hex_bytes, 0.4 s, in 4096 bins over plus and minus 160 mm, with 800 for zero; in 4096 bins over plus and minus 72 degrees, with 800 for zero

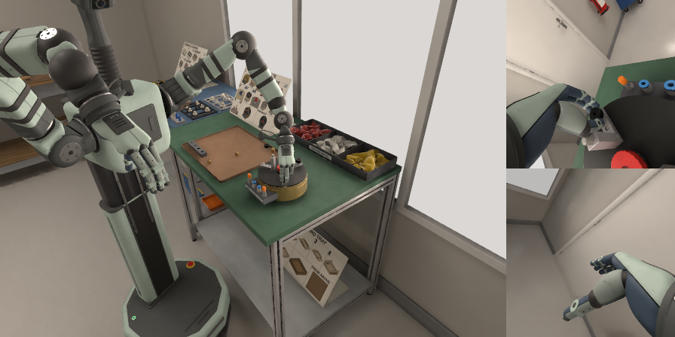R -216 304 474, 0 100 0, 81 0 -59, 81, tips 13 -10 103, 18 89 104, 3 89 105, -11 90 102. L 62 654 943, 0 100 -1, -2 1 100, 17, tips 11 -24 104, 20 -52 105, 5 -54 105, -9 -36 47. Base. Camera 762, -4 54 84, 100 7 0

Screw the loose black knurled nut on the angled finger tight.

8008008008008008000008008008008008008008008008008008008007F47F47FD7FA7FD94EF9F80481680D8047F38018037EC801800800800800800800
